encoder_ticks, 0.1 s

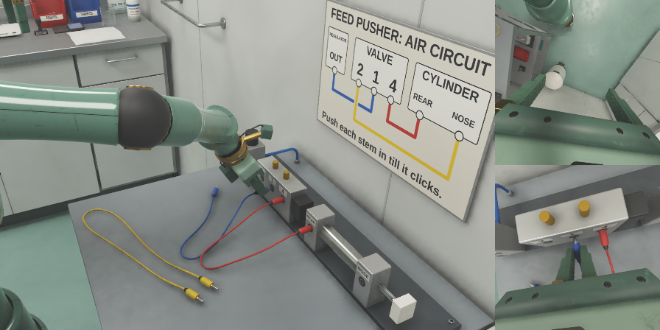R joints 89 36 -115 73 -132 53 55, 636 -292 73, 49 -10 -87, -20 -98 0, 12. L joints 111 75 -79 119 164 -144 104, 351 358 365, 0 0 -100, 0 100 0, 110. Torso joints 397. Base. Camera 62 -979 680, 53 67 -52, 79 -62 0
3059,2456,738,2883,546,2649,2671,12,3309,2902,1147,3403,3916,413,3236,110,397,0,0,2048

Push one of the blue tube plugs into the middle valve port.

3053,2444,744,2848,566,2640,2647,0,3308,2901,1147,3401,3916,413,3236,110,397,0,0,2048
